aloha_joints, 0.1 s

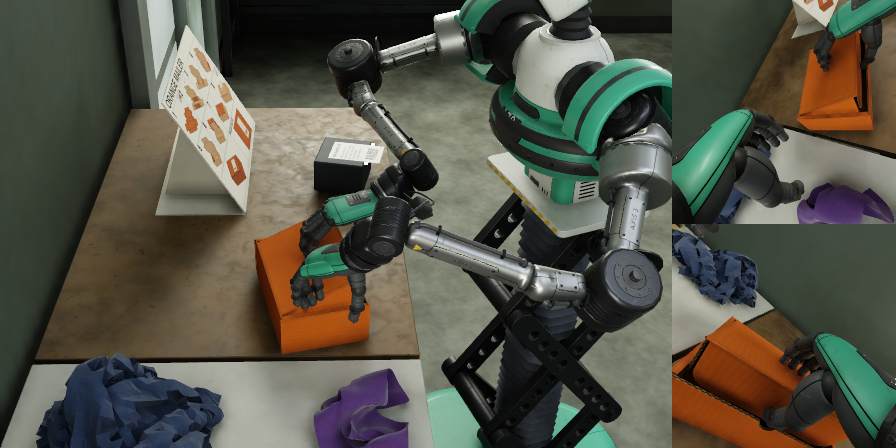R joints 75 25 -99 117 12 -93 101, 452 14 107, 35 -2 -94, 94 -7 35, 61, tips 15 8 124, 21 84 125, 4 85 125, -13 81 121, -27 83 109. L joints 50 52 -34 94 85 -79 -32, 518 234 185, 0 0 -100, -51 86 0, 56, tips 15 -12 124, 21 -82 125, 4 -82 125, -13 -83 122, -27 -85 109. Torso joints 331. Base. Camera 853 1193 1011, -27 -78 -56, -94 33 1
[0.876, 0.900, -0.599, 1.634, 1.486, -1.372, -0.566, 0.58, 0.015, -0.012, 0.124, 0.021, -0.082, 0.125, 0.004, -0.082, 0.125, -0.013, -0.083, 0.122, -0.027, -0.085, 0.109, 1.310, 0.428, -1.735, 2.038, 0.204, -1.631, 1.767, 0.64, 0.015, 0.008, 0.124, 0.021, 0.084, 0.125, 0.004, 0.085, 0.125, -0.013, 0.081, 0.121, -0.027, 0.083, 0.109, 0.331, 0.000, 0.000, 0.000]

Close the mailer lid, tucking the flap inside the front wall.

[0.880, 0.898, -0.599, 1.631, 1.487, -1.375, -0.566, 0.58, 0.015, -0.012, 0.124, 0.021, -0.082, 0.125, 0.004, -0.082, 0.125, -0.013, -0.083, 0.122, -0.027, -0.084, 0.109, 1.327, 0.435, -1.695, 2.011, 0.334, -1.594, 1.726, 0.66, 0.015, 0.007, 0.124, 0.021, 0.085, 0.125, 0.004, 0.086, 0.125, -0.013, 0.083, 0.121, -0.027, 0.084, 0.109, 0.330, 0.000, 0.000, 0.000]
